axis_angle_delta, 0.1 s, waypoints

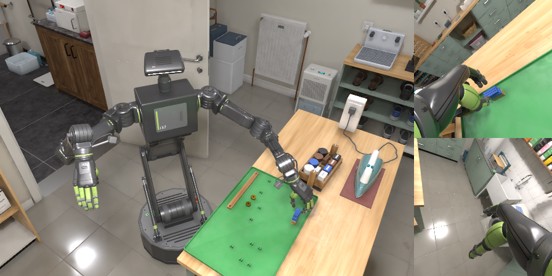R 521 -398 350, 0 0 -100, 99 -16 0, 96, tips 15 -12 123, 21 106 124, 4 106 125, -13 107 122, -28 104 102. L 680 399 103, 0 0 -100, -83 -56 0, 31, tips 15 -24 124, 24 -70 126, 6 -70 125, -10 -40 66, -21 -39 60. Base. Camera 1384 -305 1256, -72 28 -64, 36 93 0

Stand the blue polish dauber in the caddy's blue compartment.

right position: 0.0 0.0 0.0; thumb: 0.0 0.0 0.0
left position: 0.1 0.1 -2.0; rotation: 0.46 0.42 -0.78 0.4; gripper: 2.4; thumb: 0.0 -0.2 0.0; index: 0.0 0.2 0.0; middle: 0.0 0.1 0.0; ring: 0.0 -0.1 -0.1; little: 0.0 0.0 0.0
base: 0.0 0.0 0.0
